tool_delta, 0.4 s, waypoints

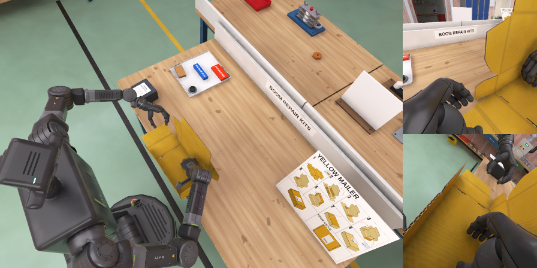R -51 1234 424, 0 100 0, -50 0 86, 52, tips 15 14 124, 21 82 125, 4 81 125, -13 82 122, -27 84 109. L -204 1188 679, 23 80 -56, -95 6 -30, 46, tips 15 -16 125, 21 -77 126, 4 -77 125, -12 -78 122, -27 -80 109. Base. Camera 2060, 1 89 46, 100 -1 0

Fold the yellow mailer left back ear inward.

R501501527500499500502t500498500i500499499m500500500r500500500l500501500 L492438516505515495501t500500500i500500500m500500500r500500500l500500500 B500500500
